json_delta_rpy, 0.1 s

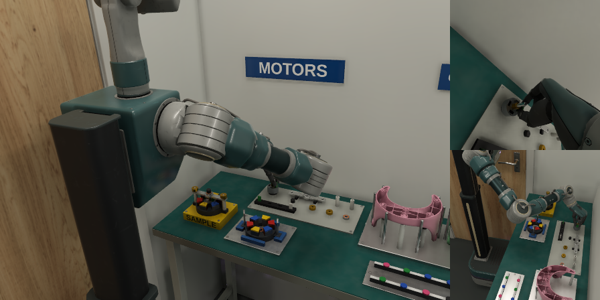R 615 -114 54, 0 -23 -97, 99 -11 3, 1, tips 15 35 124, 16 57 125, 7 45 63, -10 42 56, -22 42 51. Base. Camera -541 -541 737, 80 44 -41, 46 -89 -7

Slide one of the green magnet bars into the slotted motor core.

{"arm": {"grip": 0.00, "thumb": {"thumb_x": -1.0, "thumb_y": -6.0, "thumb_z": 1.5}, "index": {"index_x": -0.5, "index_y": 5.0, "index_z": 1.5}}}
